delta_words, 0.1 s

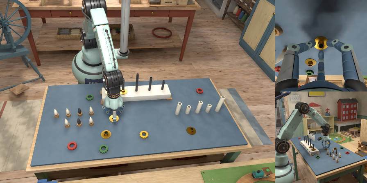R -69 874 727, 0 100 -1, 93 0 -36, 35, tips 0 -26 147, 22 13 147, -22 13 147. Base. Camera 913, 4 69 72, 100 -6 0

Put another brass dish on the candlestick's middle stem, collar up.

R down 8 tipaway 0 close 11t500504498i493496497m506496497 B500500500
